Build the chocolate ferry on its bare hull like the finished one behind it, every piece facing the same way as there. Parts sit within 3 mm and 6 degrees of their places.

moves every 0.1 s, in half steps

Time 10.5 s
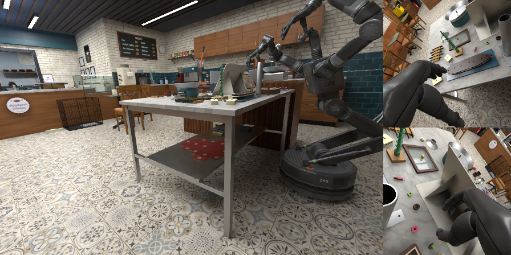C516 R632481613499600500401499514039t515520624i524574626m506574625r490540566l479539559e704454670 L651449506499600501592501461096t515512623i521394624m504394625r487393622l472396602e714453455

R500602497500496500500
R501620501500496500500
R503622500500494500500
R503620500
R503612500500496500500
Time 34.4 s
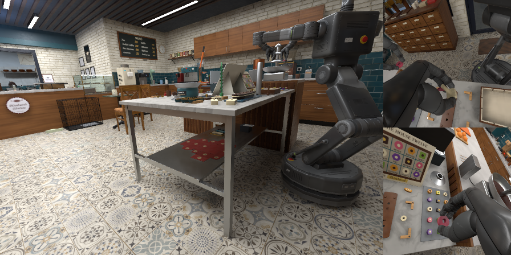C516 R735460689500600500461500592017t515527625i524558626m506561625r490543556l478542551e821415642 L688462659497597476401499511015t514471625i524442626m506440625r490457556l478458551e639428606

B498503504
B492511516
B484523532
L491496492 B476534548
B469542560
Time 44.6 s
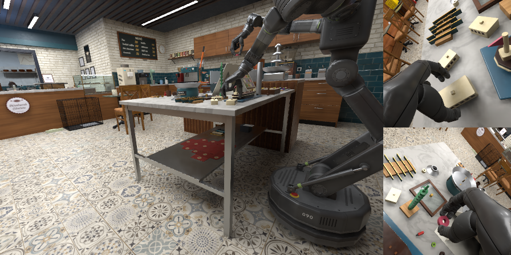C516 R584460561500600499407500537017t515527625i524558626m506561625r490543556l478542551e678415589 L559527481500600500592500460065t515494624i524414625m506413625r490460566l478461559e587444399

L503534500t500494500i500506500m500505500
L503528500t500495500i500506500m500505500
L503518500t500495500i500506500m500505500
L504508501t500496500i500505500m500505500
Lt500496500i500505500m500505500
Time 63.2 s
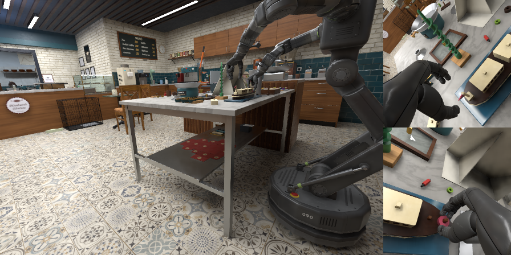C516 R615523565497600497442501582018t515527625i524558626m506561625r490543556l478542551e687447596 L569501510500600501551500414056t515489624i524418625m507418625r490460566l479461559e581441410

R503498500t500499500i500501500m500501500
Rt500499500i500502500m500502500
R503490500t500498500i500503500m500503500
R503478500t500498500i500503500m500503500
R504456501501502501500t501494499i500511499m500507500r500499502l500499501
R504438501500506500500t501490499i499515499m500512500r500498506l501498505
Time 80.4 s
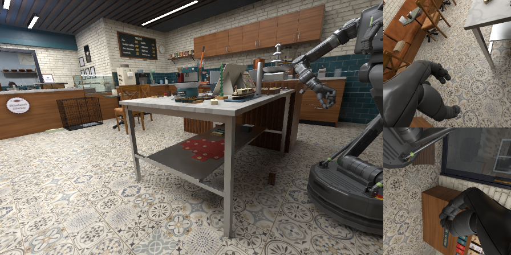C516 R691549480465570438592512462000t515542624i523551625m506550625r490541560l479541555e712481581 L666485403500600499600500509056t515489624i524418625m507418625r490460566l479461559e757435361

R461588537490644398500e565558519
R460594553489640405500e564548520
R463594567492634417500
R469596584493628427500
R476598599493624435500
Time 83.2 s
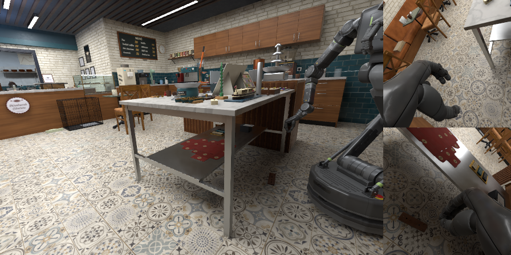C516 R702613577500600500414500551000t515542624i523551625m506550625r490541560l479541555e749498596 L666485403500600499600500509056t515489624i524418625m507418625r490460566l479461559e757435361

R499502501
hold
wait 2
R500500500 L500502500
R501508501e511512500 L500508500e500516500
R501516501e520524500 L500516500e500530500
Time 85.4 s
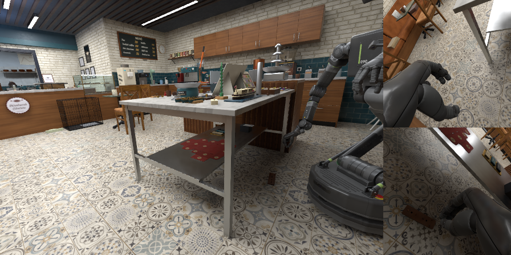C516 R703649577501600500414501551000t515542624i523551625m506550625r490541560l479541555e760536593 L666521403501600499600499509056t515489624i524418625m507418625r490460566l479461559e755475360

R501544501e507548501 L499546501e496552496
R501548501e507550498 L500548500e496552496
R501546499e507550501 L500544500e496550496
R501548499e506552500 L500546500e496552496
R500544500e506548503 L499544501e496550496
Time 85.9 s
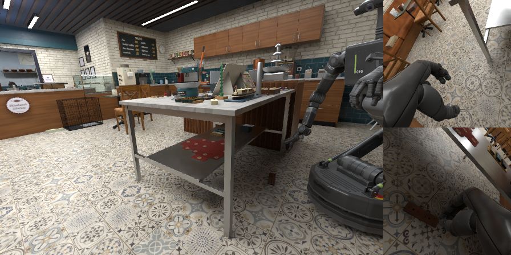C516 R703661578501600501414501551000t515542624i523551625m506550625r490541560l479541555e762548594 L666533403501600499600499509056t515489624i524418625m507418625r490460566l479461559e754488359

R500546500e506550500 L500548500e496550496
R501544501e507548501 L499544501e494550494
R503546500e508550500 L500546500e494550494
R500546500e508550500 L501546501e494550494
R499546499e507552498 L501546501e494550494
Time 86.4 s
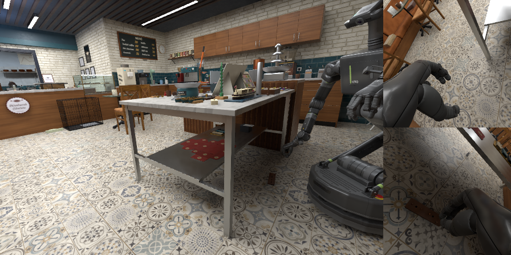C516 R704672578501600501414501551000t515542624i523551625m506550625r490541560l479541555e763561594 L666545403501600499600499509056t515489624i524418625m507418625r490460566l479461559e753500357

R500544500e507550501 L500544500e494550494
R501546501e508550500 L500544500e496548496
R501548501e508552497 L501546501e494548494
R500546500e510552496 L501544501e496546496
R497542500e510548498 L501540501e496544496
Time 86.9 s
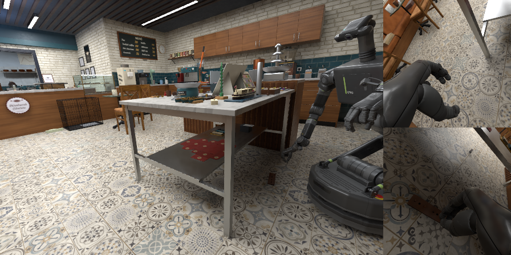C516 R704684578502600501414501551000t515542624i523551625m506550625r490541560l479541555e765574593 L666556403501600499600499509056t515489624i524418625m507418625r490460566l479461559e752512356

R499542501e511550497 L501540501e496544496
R497544500e513552493 L500542500e497544497
R499542499e514550491 L501540501e499540496
R496536499499500501500e515548493 L501534501e500534497
R497528500e518542495 L501526501e501532499
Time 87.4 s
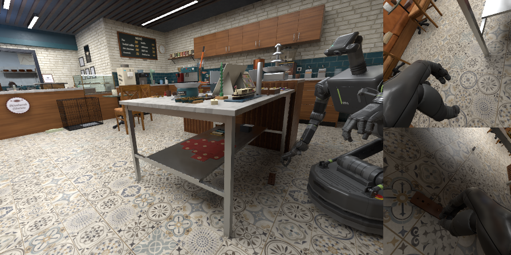C516 R703694577501600500414501551000t515542624i523551625m506550625r490541560l479541555e768586592 L666566403501600499600499509056t515489624i524418625m507418625r490460566l479461559e751522355

R496520501e521536493 L503518500e503524500
R496512501500500503500e521526484 L504508501500500503500e504512501
R494504500e517514480 L503498500e506500500
R499500499e510504484 Le501498501
R500500500 L501500501
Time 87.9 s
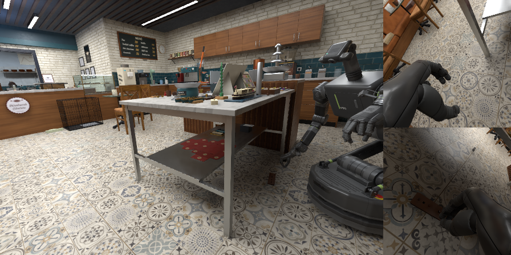C516 R701696578500600500414500551000t515542624i523551625m506550625r490541560l479541555e772591589 L666567403499600499600501509056t515489624i524418625m507418625r490460566l479461559e753524355

hold
hold
hold
B500497502
B501487509
B502471520
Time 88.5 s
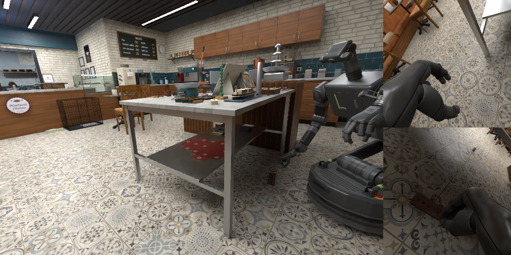C516 R701696578500600500413500550000t515542624i523551625m506550625r490541560l479541555e771591591 L667568403500600500600500510056t515489624i524418625m507418625r490460566l479461559e753525357

B503457530
B503447536
B504442540
B504444539
B504451534
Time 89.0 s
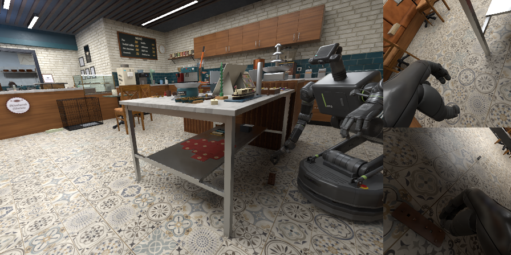C516 R685696594500600500408500538000t515542624i523551625m506550625r490541560l479541555e754591616 L675567417500600499597500522056t515489624i524418625m507418625r490460566l479461559e766525381

B502463526
B501478516
hold
hold
hold
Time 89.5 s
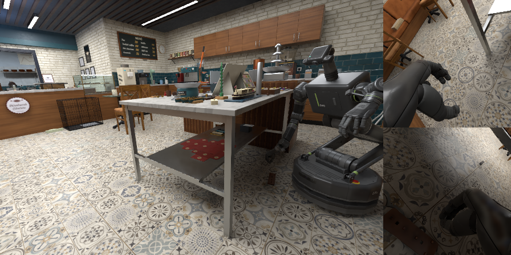C516 R679696600500600500406500533000t515542624i523551625m506550625r490541560l479541555e746591625 L677568422500600499596500528056t515489624i524418625m507418625r490460566l479461559e771525391

hold
hold
hold
hold
hold
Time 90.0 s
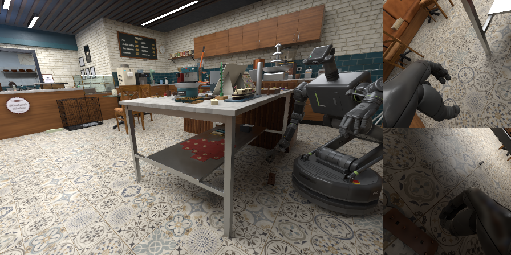C516 R679696600500600500406500533000t515542624i523551625m506550625r490541560l479541555e746591625 L677568422500600499596500527056t515489624i524418625m507418625r490460566l479461559e771525391

R504508496500504500500t500502500i501500500m500501500
R510522487500510500500t500488502i502513503m501514503r500500502l500500502
R517544477499518499500t500470501i502528502m501527502r500499505
R521564473499522499500t500463500i501531500m500535500l500500503
R519582474499520499500i499521498r500499503
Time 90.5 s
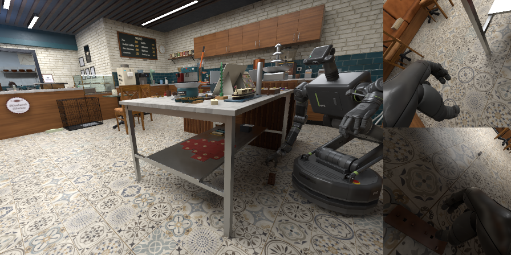C516 R682707595501600499410501544055t515511626i525580627m507581627r490540565l478541557e748597615 L677568422500600499596500527056t515489624i524418625m507418625r490460566l479461559e771525391

R515590481499514499500i498515498m499515498r500500502e466546426
R508584489499508499500l500499501e452540440
R503572497e447532451
R501552501e457524464
R501534501l500499501e466516475
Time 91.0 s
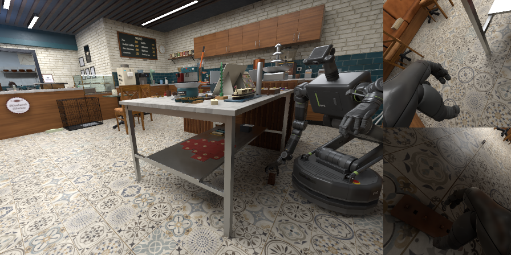C516 R684725593501600499413502549073t515503625i523590625m506591625r490540566l478540559e738607600 L677568422500600499596500527056t515489624i524418625m507418625r490460566l479461559e771525391

R500516500e481508488
L501496501
R501500501l501500500
hold
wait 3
R501504501501500501500
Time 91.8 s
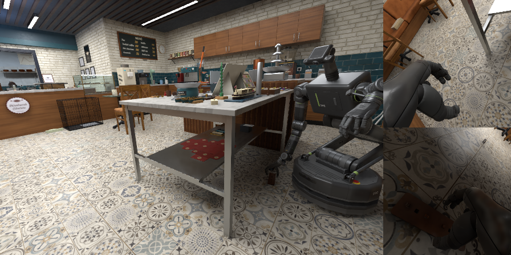C516 R684726593502600499413502549073t515503625i523590625m506591625r490540566l479539559e735607598 L677568422500600499596500527056t515489624i524418625m507418625r490460566l479461559e771525391

R503510500
R503512497501500501500
R501510499501500501500
R503510500501500501500
R503512500
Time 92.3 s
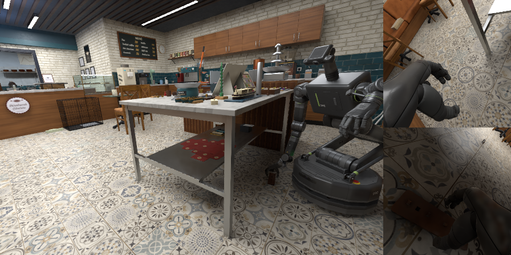C516 R684729593500600500413500549073t515503625i523590625m506591625r490540566l479539559e732609596 L677568422500600499596500527056t515489624i524418625m507418625r490460566l479461559e771525391

R501512499
R501512499
R499512499
R500512500
R500510500
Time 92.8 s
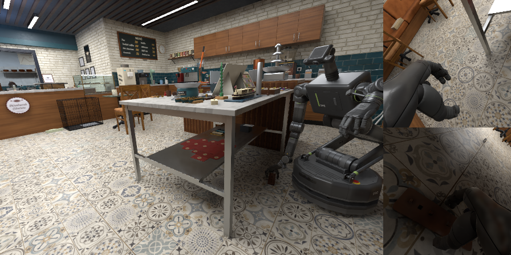C516 R685732593500600500413500549073t515503625i523590625m506591625r490540566l479539559e727610592 L677568422500600499596500527056t515489624i524418625m507418625r490460566l479461559e771525391

R501510501
R499512501
R500512500
R500510500
R500506500
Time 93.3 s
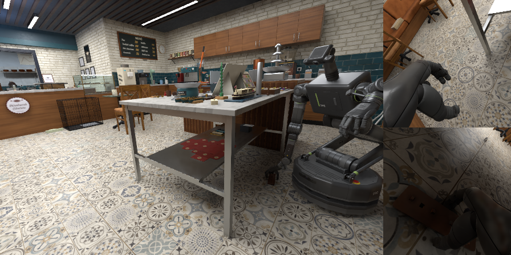C516 R684735593500600500413500549073t515502625i523590625m506590625r490540566l479539559e720611587 L677568422500600499596500527056t515489624i524418625m507418625r490460566l479461559e771525391

R500502500500500500500
R501498499
Rm501502501
hold
hold
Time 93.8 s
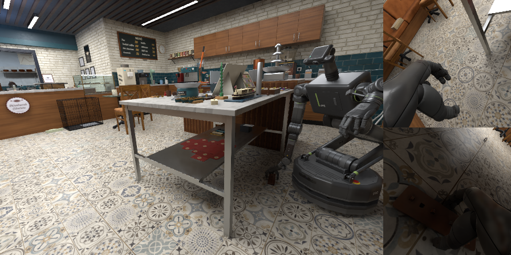C516 R684735593500600501413500549073t515503625i523590625m506590625r490540566l479539559e721611587 L677568422500600499596500527056t515489624i524418625m507418625r490460566l479461559e771525391

R500500500
hold
Rt500504500i500495500m500495500
R501500499499498501500
Rt500504500i500495500
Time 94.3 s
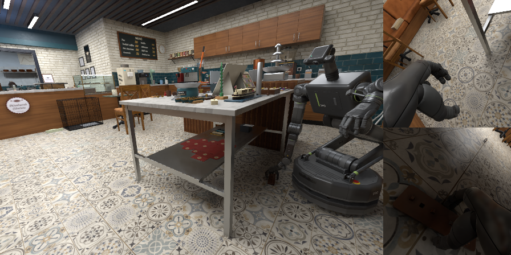C516 R684735593499600500413499549068t515504624i523586625m506588625r490540566l479539559e720611587 L677568422500600499596500527056t515489624i524418625m507418625r490460566l479461559e771525391

R501502499t500505500i500495500m500495500
Ri500495500m500495500
Ri500495500
Ri500495500m500495500
R504500499500500500500
Ri500495500
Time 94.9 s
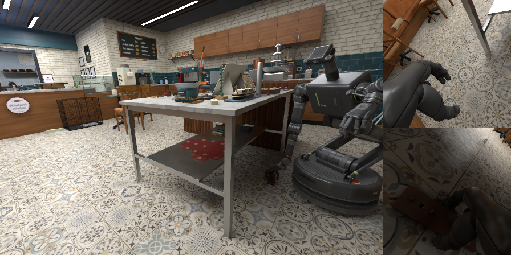C516 R684735593499600500413499548066t515503624i523582625m506585625r490540566l479539559e719611586 L677568422500600499596500527056t515489624i524418625m507418625r490460566l479461559e771525391

Rt500507500m500495500
Ri501500500m500495500
hold
Rt500507500m500495500
hold
Rt500507500
Rt500507500i499500500
Rt500507500m500495500
Rt500507500
Rt500507501m500499500
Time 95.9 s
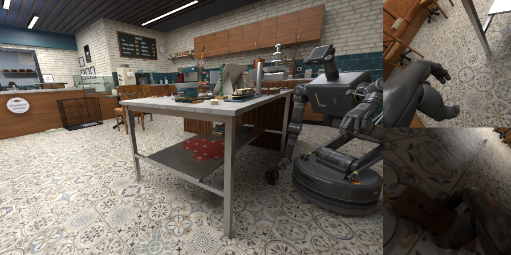C516 R684735593499600501412499548060t515507624i523582625m506581625r490540566l479539559e719611586 L677568422500600499596500527056t515489624i524418625m507418625r490460566l479461559e771525391

Rt500507501
hold
Rm500499500
Rt500505500m500500501
hold
Rt501505500i500498500m500498500r500500499
Rt501511500i500495500m500495500r500500497l500500498
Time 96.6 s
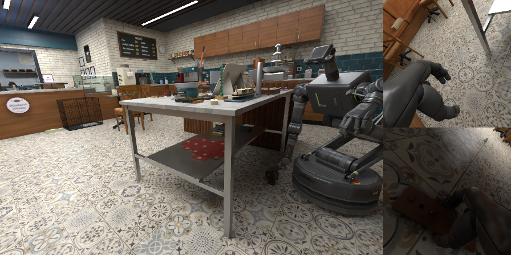C516 R684735593499600500413499548059t514508624i523582625m506581625r490540566l479539559e720611587 L677568422500600499596500527056t515489624i524418625m507418625r490460566l479461559e771525391

Rt501516499i500492500m500493499
Rr500500497l501500497
Rt501517499i500493499m500493499r500500497
R501500499t501517499i499492499r500500497l501501498
Rt501518499i499492499m500494499r500500497l500500498
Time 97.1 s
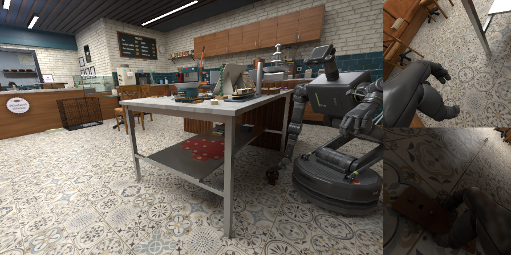C516 R685735593500600500413500548055t514509624i523579625m506578625r491540561l479540555e720611587 L677568422500600499596500527056t515489624i524418625m507418625r490460566l479461559e771525391

R500498500
Ri500494500r500500497l500500498
hold
hold
Rt501518498i500493499m500493499r499501498l500501498
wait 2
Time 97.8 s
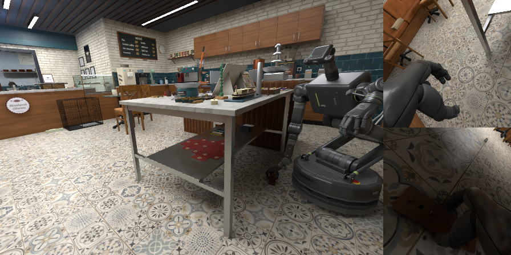C516 R685735593499600500413500548053t514510624i524578625m507578625r490541557l479540552e721611587 L677568422500600499596500527056t515489624i524418625m507418625r490460566l479461559e771525391

R500496500r500502499l500501499
R500494500
R501492501
R501488501
R500484500
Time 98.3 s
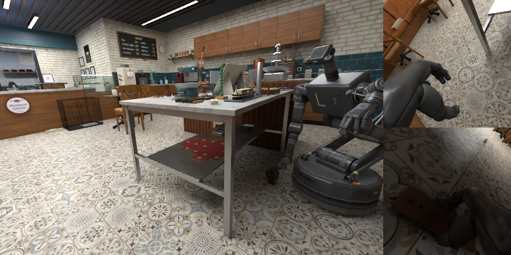C516 R685734593499600500412499548053t514510624i524578625m507578625r490542556l478541551e724611590 L677568422500600499596500527056t515489624i524418625m507418625r490460566l479461559e771525391

R500480500
R500474500
R501470501
R501464501
R500460500
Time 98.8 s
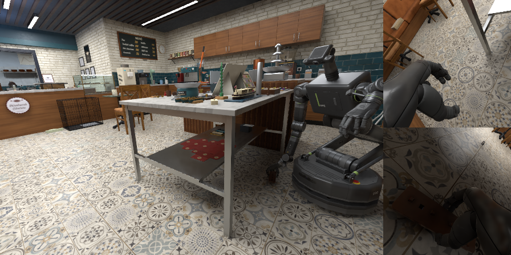C516 R685727593499600500413499548053t514510624i524578625m507578625r490542556l478541551e734608597 L677568422500600499596500527056t515489624i524418625m507418625r490460566l479461559e771525391

R500456500
R500454500
R503454500t502516498i499493499m499492498r500501500
R501454499
R501458499
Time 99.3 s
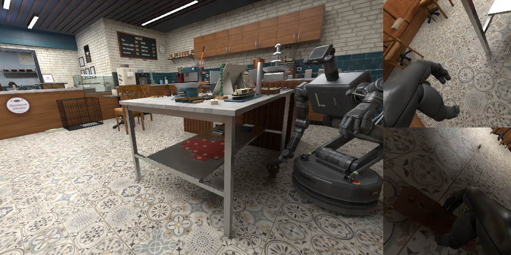C516 R685716593499600500413499548053t515511624i524578625m506578625r490543556l478541551e745603603 L677568422500600499596500527056t515489624i524418625m507418625r490460566l479461559e771525391

R500462500
R501470501
R501478501
R500488500
R500494500
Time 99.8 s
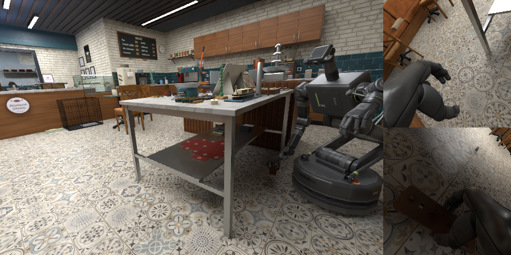C516 R685710593499600500413499548053t515511624i524578625m506578625r490543556l478541551e749601606 L677568422500600499596500527056t515489624i524418625m507418625r490460566l479461559e771525391

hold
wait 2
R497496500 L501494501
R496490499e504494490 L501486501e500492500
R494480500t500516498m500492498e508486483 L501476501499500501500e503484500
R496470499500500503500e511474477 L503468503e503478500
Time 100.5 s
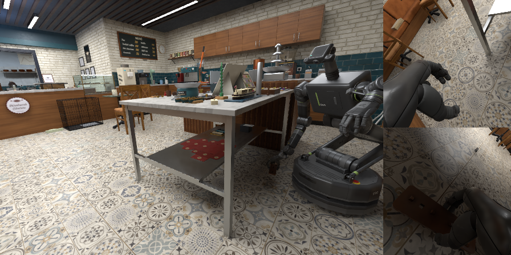C516 R684708593499600500413499548053t515511624i524578625m506578625r490543556l478541551e750599605 L677565422500600499596501527056t515489624i524418625m507418625r490460566l479461559e771523391

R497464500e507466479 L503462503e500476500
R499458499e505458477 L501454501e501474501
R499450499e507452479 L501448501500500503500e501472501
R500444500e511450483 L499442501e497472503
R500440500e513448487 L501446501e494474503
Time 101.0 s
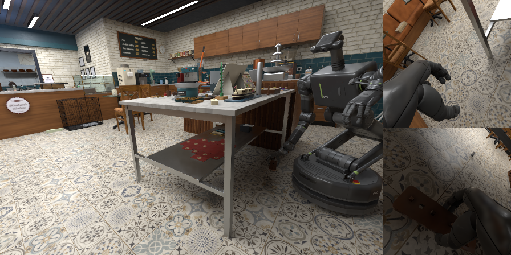C516 R683696592498600500412498548053t515511624i524578625m506578625r490543556l478541551e752589600 L678554422498600499596502527056t515489624i524418625m507418625r490460566l479461559e772516392

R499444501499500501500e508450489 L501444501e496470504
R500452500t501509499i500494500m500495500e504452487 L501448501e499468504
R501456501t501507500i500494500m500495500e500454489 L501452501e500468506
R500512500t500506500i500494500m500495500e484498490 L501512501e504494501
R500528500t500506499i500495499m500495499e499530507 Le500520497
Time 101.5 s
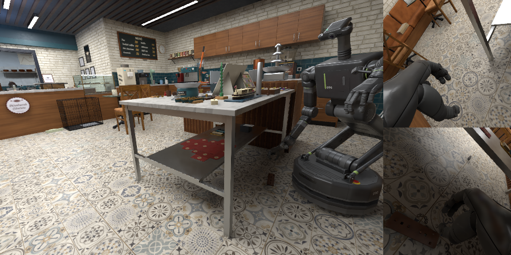C516 R682687592496600500413497548019t516532622i523566624m506566623r490543556l478541551e752579597 L678543422497600499596503527056t515489624i524418625m507418625r490460566l479461559e772509393

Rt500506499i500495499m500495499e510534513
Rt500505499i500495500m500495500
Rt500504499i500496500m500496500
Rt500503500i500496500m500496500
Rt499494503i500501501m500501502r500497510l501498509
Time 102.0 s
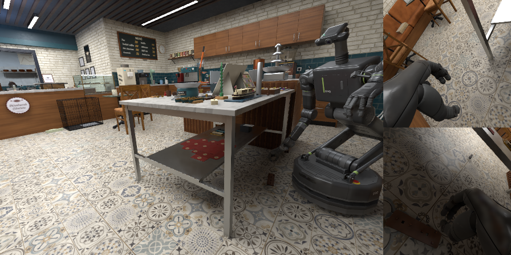C516 R683690592497600500412497548005t516539621i523559624m506559623r490543556l478541551e754583599 L678547422498600499596502527056t515489624i524418625m507418625r490460566l479461559e771513392

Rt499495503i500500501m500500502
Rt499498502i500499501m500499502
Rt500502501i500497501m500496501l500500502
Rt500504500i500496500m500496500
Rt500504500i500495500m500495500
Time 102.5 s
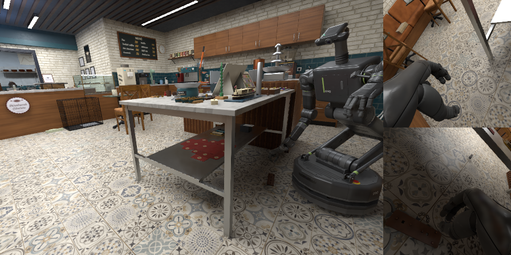C516 R683690592497600500412497548006t515536624i523557626m506556626r490540566l479539560e754583599 L678547422498600499596502527056t515489624i524418625m507418625r490460566l479461559e771513392

Rt500504500i500495500m500495500
Rt500504500i500495500m500495500
R501506501t500504500e493506518 L499506501e496510499
R506522503501500499500t500501499m500499499e482516538 L499524501500500497500e494526497
R510542504500500497500t500507498i499496499m500496498r500500499l500500499e482534538 L497544503e493540496
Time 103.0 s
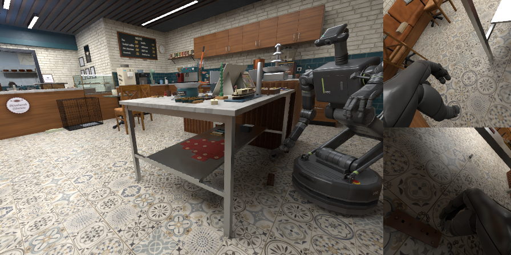C516 R683692593497600500412497548000t515540624i524551626m506551625r490540566l479539560e752584602 L678550422498600499596502527056t515489624i524418625m507418625r490460566l479461559e771515392

R509552503500500497500t501512496i499493498m500494497r500500497l500500497e490546519 L499554501e497538494
R504556501t501513495i498493497m500494497l501500497e496552504 L500556500e503528497
R497550500t500503499i499498499m500498499r500500497e497552500 L501548501e506510497
R496542499m500499499r500500497l501501498e506550497 L503538503e509490503
R491528497499500501500i500498499r500500497l500500498e513544501 L503522503e513470510
